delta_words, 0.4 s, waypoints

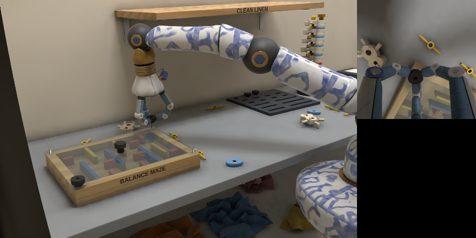R -90 365 1088, 7 99 9, 49 5 -87, 24, tips 0 -22 132, 17 9 132, -17 9 133. Base. Camera 433, -1 32 95, 100 3 0

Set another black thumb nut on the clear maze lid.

R left 3 down 7 near 5 tipnear 4 tipleft 3 close 15t500505497i495498497m507495496 B500500500
